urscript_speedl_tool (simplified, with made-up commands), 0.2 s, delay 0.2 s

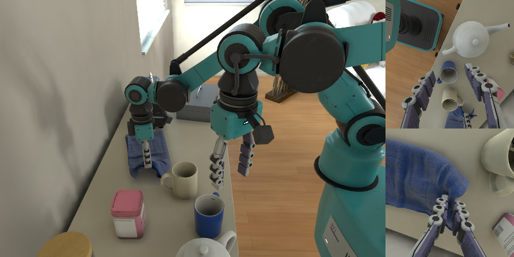R -153 597 730, 0 100 0, 23 0 -97, 7. L 76 390 435, 0 100 0, -80 0 -59, 59. Camera 677, 0 54 84, 100 1 0

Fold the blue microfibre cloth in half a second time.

right: speedl(in_tool([0.000, 0.001, -0.011, 0.00, 0.00, 0.00]), a=5)
right: rq_move(237)
left: speedl(in_tool([0.001, 0.000, 0.000, 0.00, 0.00, 0.00]), a=5)
left: rq_move(125)
